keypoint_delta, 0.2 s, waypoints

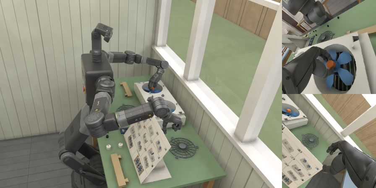R 210 858 997, 0 100 0, 85 0 52, 47, tips 15 16 124, 24 77 126, 6 77 125, -10 40 66, -22 39 59. L 171 1106 1827, 0 100 0, 68 0 73, 27, tips 14 -26 124, 24 -69 126, 5 -67 125, -10 -43 56, -22 -42 51. Base. Camera 2006, 4 54 84, 100 -6 0

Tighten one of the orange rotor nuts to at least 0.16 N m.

R500500500497500497505500502t500500500r500500500l500500499 L500501500488500516512501487t500504500i500497500m500496500r500500501l501501501 B500500500
